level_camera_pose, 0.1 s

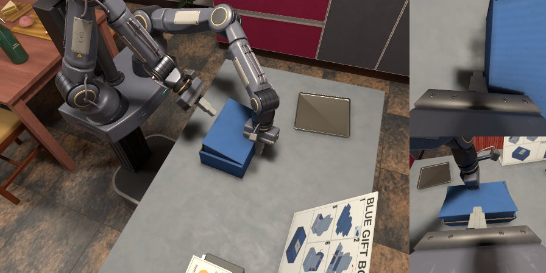R -47 754 677, 68 65 -35, -45 0 -89, 0. L 110 889 594, -5 99 -16, -86 4 52, 0. Base. Camera 1759, -8 79 60, 100 10 0
R488689419568565465455500411000 L527722398495599484414504552000 B500500500

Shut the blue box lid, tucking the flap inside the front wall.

R492691417568565465455500411000 L527723398496598482415505552000
